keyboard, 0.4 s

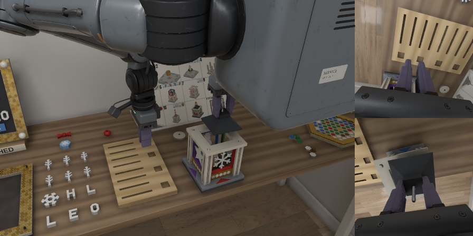R 152 511 813, 0 100 0, 94 0 34, 35. L -88 567 727, 0 100 0, -39 0 92, 14. Base. Camera 749, 1 55 83, 100 -2 0

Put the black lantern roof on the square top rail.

R> a15 f7 s23 q2 x10
